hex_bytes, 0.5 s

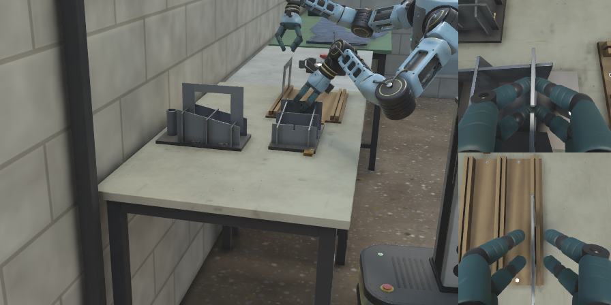R 236 397 2298, -12 88 -46, -97 0 25, 21, tips 19 -19 131, 19 19 131, -19 19 131, -19 -19 131. L 232 510 1843, -58 81 11, 24 4 97, 0, tips 18 5 130, 19 -8 130, -19 -8 129, -19 6 128. Base. Camera 597, 0 35 94, 100 -1 0

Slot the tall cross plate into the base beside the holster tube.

800800800800800800CE08008008008008008008008008008008008007E17F582B800800800EF17FF95F8AB7FA5F29558006269158009B9906800800800
